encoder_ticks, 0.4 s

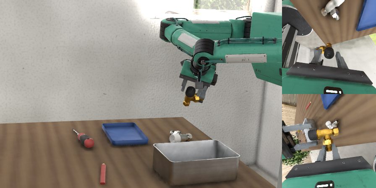R joints 90 15 -99 106 -132 49 -49, 573 153 143, 46 58 -68, -19 -68 -71, 20. L joints 98 45 -103 85 134 -70 83, 631 172 178, -17 -61 -77, 82 -52 23, 48. Torso joints 636. Camera 1487 1618 558, -40 -88 -24, -91 40 6
3068,2219,926,3256,552,2604,1493,20,3161,2558,880,3020,3578,1256,2997,48,636

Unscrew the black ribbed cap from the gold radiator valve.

3069,2220,927,3258,550,2605,1494,0,3096,2563,983,3021,3511,1217,2459,48,636
